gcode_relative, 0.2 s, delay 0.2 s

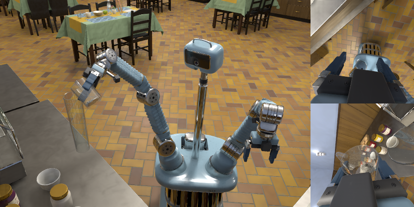R 374 -515 347, 93 -21 -30, -37 -45 -82, 81. L 425 202 102, 0 0 -100, 0 -100 0, 94. Camera 1234 -152 843, -85 -8 -52, -9 100 0

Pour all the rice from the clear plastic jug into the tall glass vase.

T1 G91 G1 X-3.5 Y-5.4 Z2.9 A4.7 B-2.5 C-0.1 S71.5
